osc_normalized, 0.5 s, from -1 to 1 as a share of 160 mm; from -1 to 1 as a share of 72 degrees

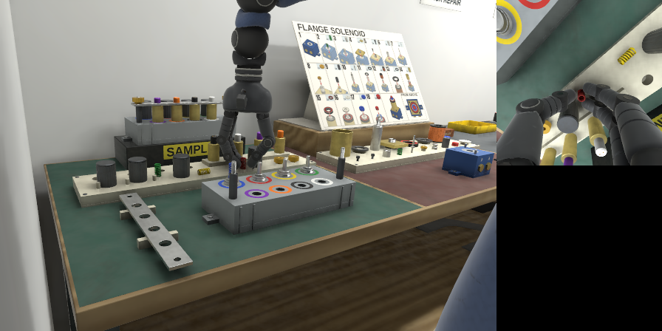R 739 -34 47, 0 0 -100, 71 71 0, 10, tips 0 -17 176, 15 16 178, -15 16 178. Base. Camera 55 386 268, 81 -51 -28, -52 -85 4

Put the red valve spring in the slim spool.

[0.000, 0.000, -0.003, 0.000, 0.000, 0.000, 1.00, 0.000, 0.028, 0.001, 0.000, -0.030, 0.001, 0.000, -0.035, 0.001, 0.000, 0.000, 0.000]
